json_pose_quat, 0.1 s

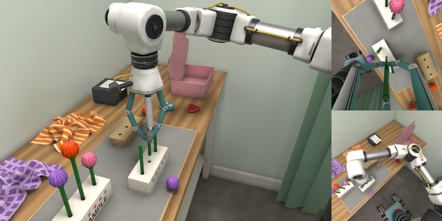R 501 100 962, 1 -1 -100, 63 -78 1, 4, tips 0 -10 198, 6 3 198, -7 4 198. Camera 205 543 1362, 41 -75 -51, -88 -48 -1
{"arm": {"position": [0.501, 0.100, 0.962], "rotation": [0.004, 0.943, 0.332, 0.003], "gripper": 0.004, "thumb": [0.000, -0.010, 0.198], "index": [0.006, 0.003, 0.198], "middle": [-0.007, 0.004, 0.198]}}

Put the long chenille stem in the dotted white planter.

{"arm": {"position": [0.503, 0.102, 0.949], "rotation": [0.000, 0.943, 0.332, 0.003], "gripper": 0.000, "thumb": [0.000, -0.001, 0.195], "index": [-0.005, -0.003, 0.193], "middle": [0.005, -0.003, 0.193]}}
